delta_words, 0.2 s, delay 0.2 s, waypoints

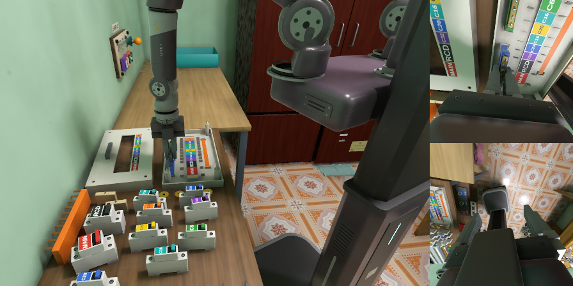R 336 132 1031, 0 100 0, 89 0 46, 94. L -130 443 661, 1 100 0, 99 -1 13, 13. Base. Camera 502, 1 52 86, 100 -2 0

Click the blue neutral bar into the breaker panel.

R near 1 tipaway 0 L left 2 down 8 tipaway 0 close 13 B500500500
